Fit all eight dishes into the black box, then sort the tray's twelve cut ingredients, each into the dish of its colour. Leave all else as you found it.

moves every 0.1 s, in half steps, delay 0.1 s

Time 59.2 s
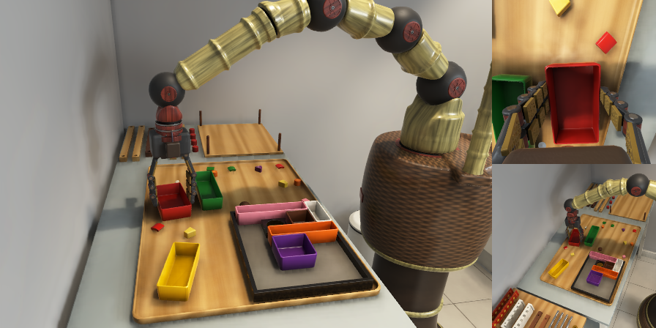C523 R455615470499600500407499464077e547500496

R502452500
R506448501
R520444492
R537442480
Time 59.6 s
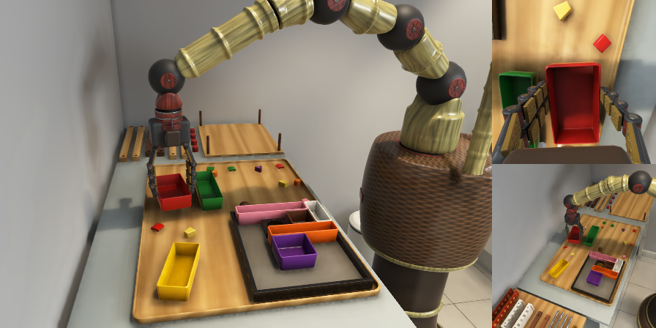C523 R456605469499600500407499464077e550493497

R569450460500502500500
R593458445500504498500
R609470435500506498500
R610478433500506498500
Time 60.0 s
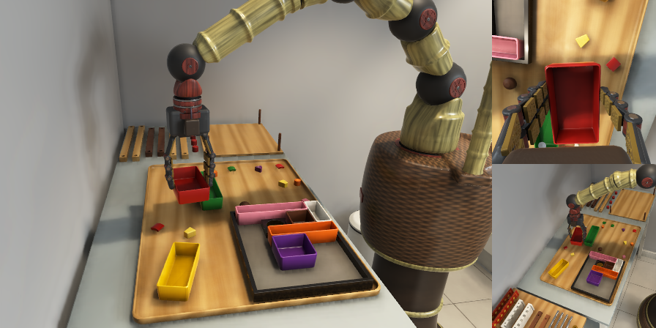C523 R470598460499600500406499466077e559484494

R609488435500506498500
R609492435500508498500
R609494435498508498500
R611494435498506498500
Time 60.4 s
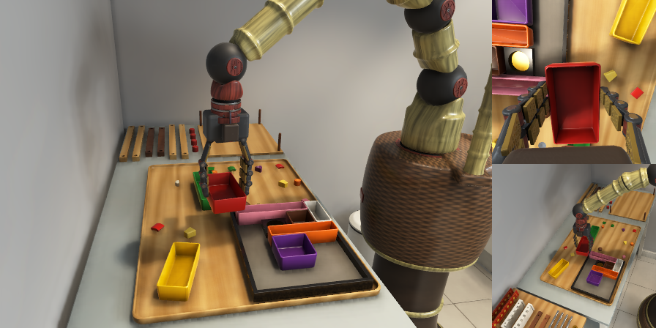C523 R493596446499600501404499471077e572473489

R611498435500506498500
R612500433500506500500
R612502433500506500500
R610504433498506500500
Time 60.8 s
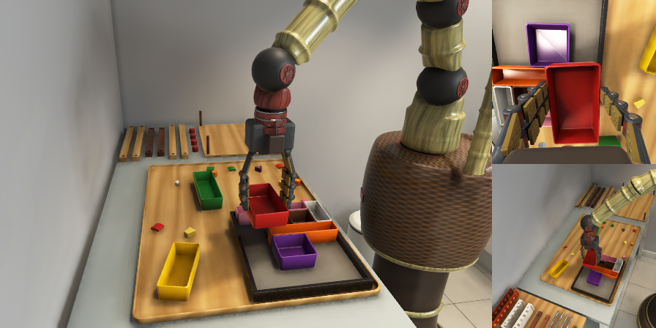C523 R518596430498600500403499476077e587466482

R610506433498506498500
R607510434498506498500
R600510439500506498500
R590512449
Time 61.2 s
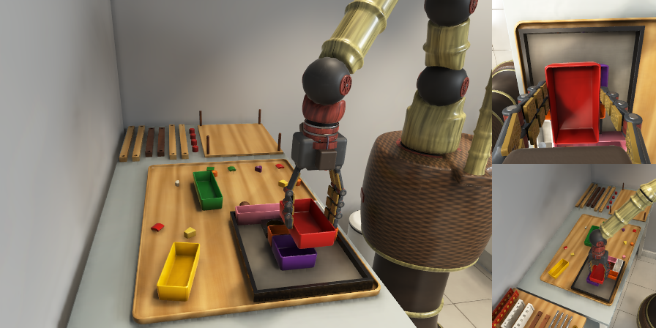C523 R537599418499600500402499480077e595464478

R566510462
R542508477
R519502490498502500500
R507498497498502500500
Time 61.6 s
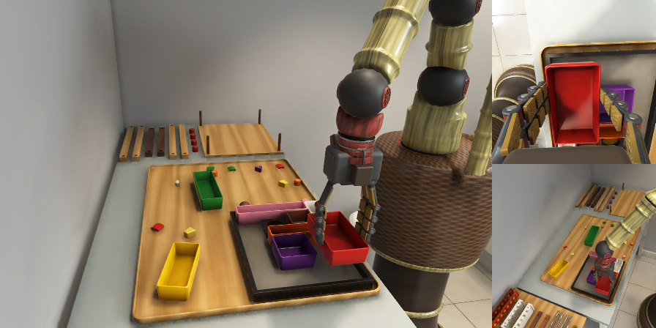C523 R550602410499600500402500481077e601465473

hold
hold
R502504500
R504514501
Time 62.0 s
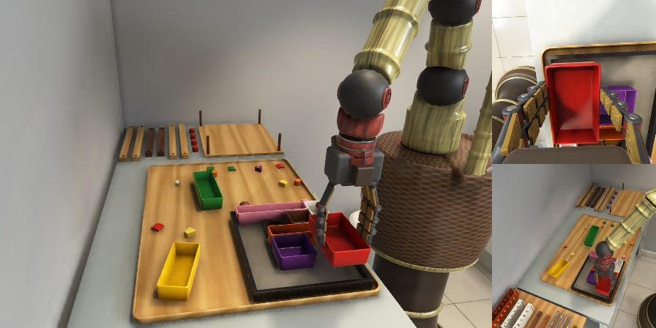C523 R550602410500600500402500482077e600465473

R503528503
R503536503
R503538503
R502532500
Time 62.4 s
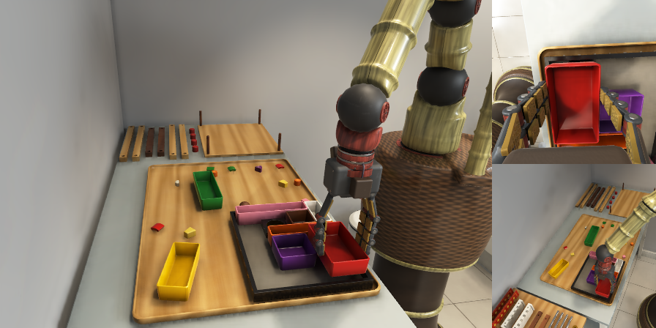C523 R550609410500600500402500482077e599467471

R502520502
R503510503498500500510
R503502503498500500509
R503498503500500500500
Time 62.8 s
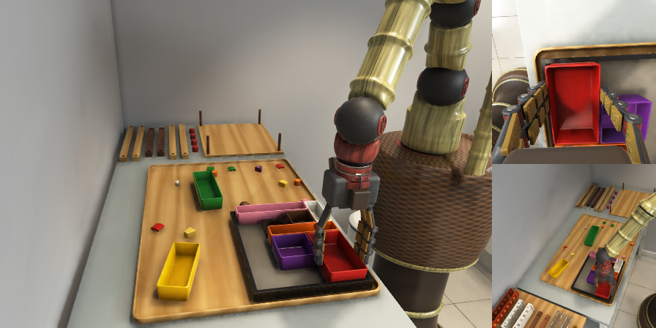C523 R550613410500600499402500482077e597470469

hold
hold
hold
R502496502
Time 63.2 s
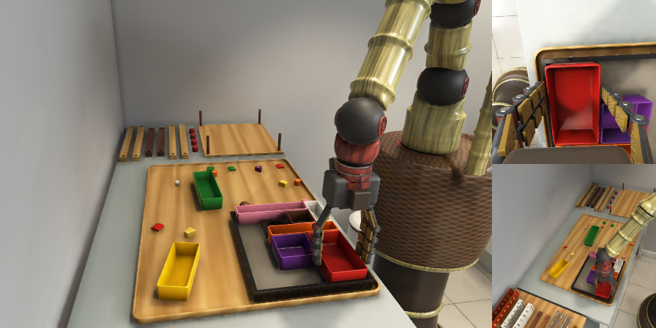C523 R550613410500600500402500482086e597470469

hold
hold
R500476502
R494454501500500500486
R462446495500502500500
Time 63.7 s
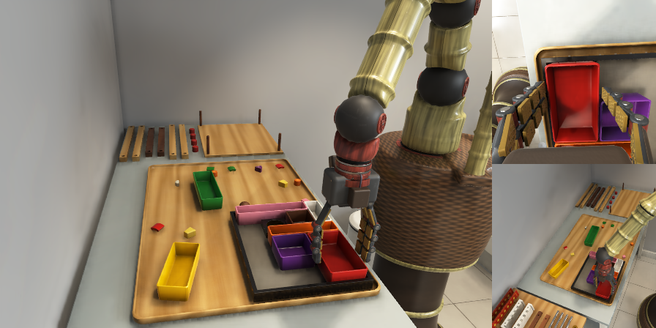C523 R549611410500600500402500482086e597470469

R428454492500506500500
R394468486500508500500
R377480482500510502500
R371490483500512502500
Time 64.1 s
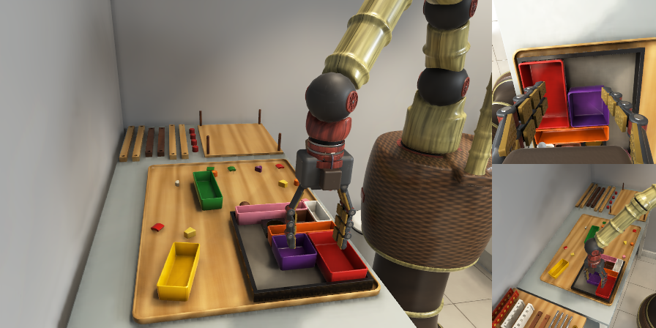C523 R529602407501600500401501487079e589473469

R371492483500514502500
R371494483500514502500
R370498485499514504500
R370504485499512504500
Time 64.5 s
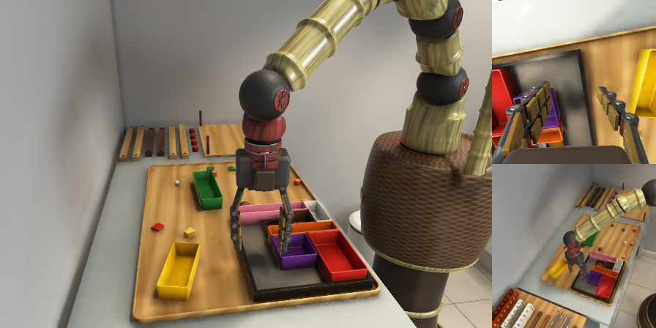C523 R502602403501600500400501497072e573486465

R373506483499512504500
R385508484500510502500
R399508485499508504500
R425508489499506504500
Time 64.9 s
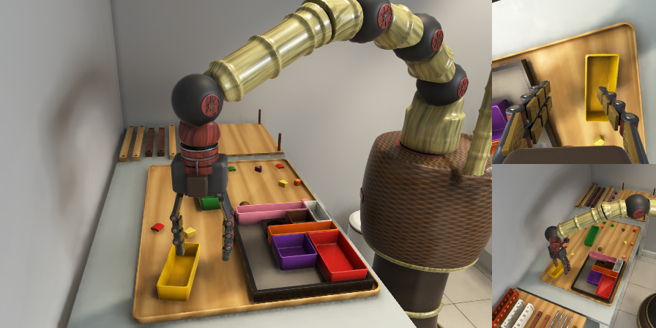C523 R477604400501600500400501504072e559508462

R448506494
R474502498
hold
hold
